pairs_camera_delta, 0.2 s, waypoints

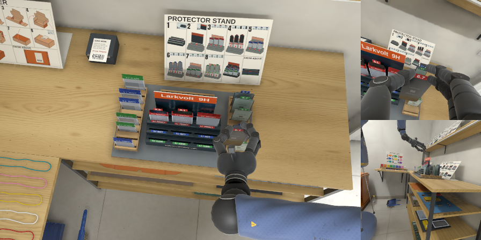R 178 32 1064, 14 -70 70, 97 -7 -25, 25, tips 0 -24 176, 15 20 177, -15 26 178. Base. Camera 2200, 0 -36 -93

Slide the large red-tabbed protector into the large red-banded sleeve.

position x=-25 y=-43 z=-19 rotation rx=-0.3 ry=-0.1 rz=+0.0 grip=-15 thumb thumb_x=+0 thumb_y=+3 thumb_z=-1 index index_x=+0 index_y=+0 index_z=+0 middle middle_x=+0 middle_y=-5 middle_z=-1 | base forward=+0 left=+0 turn_left=+0.0
